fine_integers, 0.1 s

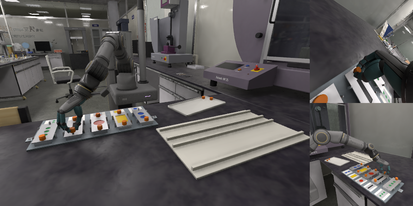R 593 -306 846, 6 -7 -100, 34 -94 9, 10, tips 13 26 104, 18 50 105, 4 48 104. Base. Camera 1146 -219 1112, -87 34 -35, 37 93 -1
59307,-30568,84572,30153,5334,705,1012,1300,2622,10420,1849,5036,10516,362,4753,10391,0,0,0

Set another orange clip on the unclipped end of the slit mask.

59309,-30559,84007,30156,5334,704,0,1507,3456,10207,1768,4270,10243,409,4601,10328,5,-5,1
